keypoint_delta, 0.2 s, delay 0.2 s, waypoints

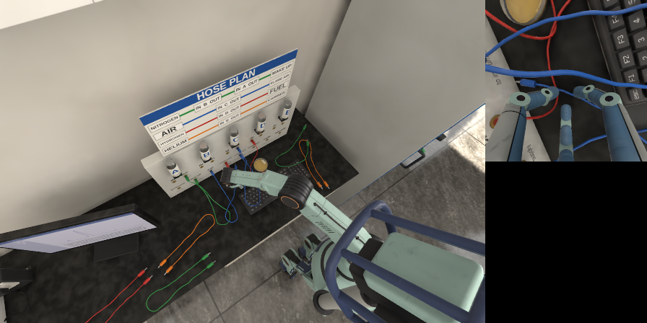R -22 1180 491, 12 94 31, -32 33 -89, 28, tips 0 -22 146, 19 11 147, -19 11 146. Base. Camera 1216, 1 89 46, 100 -1 0

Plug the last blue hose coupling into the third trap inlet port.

R501509501499500499499500499t500500500i500500500m500500500 B500500500
